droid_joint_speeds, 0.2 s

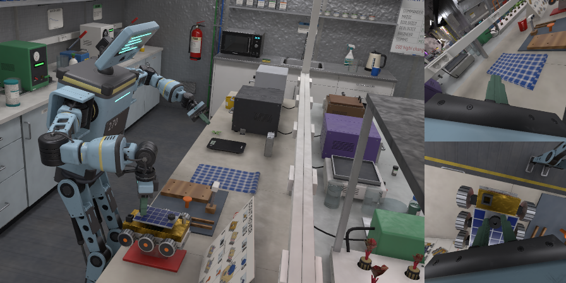R joints 92 77 -77 90 88 -95 168, 422 -536 185, -2 -1 -100, -41 91 0, 25. L joints 105 96 -112 115 164 -18 49, 448 385 212, 73 -61 -31, -63 -43 -64, 0. Torso joints 501. Base. Camera 843 -1728 953, -16 92 -37, 98 20 9

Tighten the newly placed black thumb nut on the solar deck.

[0.00, 0.00, 0.00, -0.01, -0.02, 0.00, -0.01, 0.69, -0.01, 0.00, 0.02, 0.02, -0.03, 0.02, 0.03, 1.00, 0.000, 0.000, 0.000, 0.00]
